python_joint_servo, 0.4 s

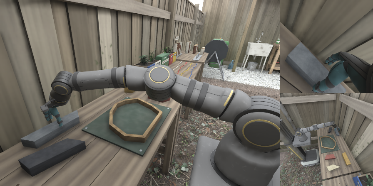R joints 8 76 56 38 -76 50 37, 721 99 893, 0 0 -100, 100 -7 0, 71, tips 13 -3 104, 18 81 105, 3 82 105. Torso joints 538. Base. Camera 191 387 1260, 40 -82 -42, -89 -45 3
arm.servo_j([0.132, 1.320, 0.972, 0.670, -1.318, 0.871, 0.646])
arm.gripper.move(0.071)
arm.move_thumb(0.013, -0.003, 0.104)
arm.move_index(0.018, 0.081, 0.105)
arm.move_middle(0.003, 0.082, 0.105)
torso.move(0.538)
base.move(0.000, 0.000, 0.000)

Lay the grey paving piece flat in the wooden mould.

arm.servo_j([0.141, 1.334, 0.948, 0.701, -1.328, 0.834, 0.676])
arm.gripper.move(0.047)
arm.move_thumb(0.013, 0.011, 0.104)
arm.move_index(0.018, 0.067, 0.105)
arm.move_middle(0.003, 0.068, 0.105)
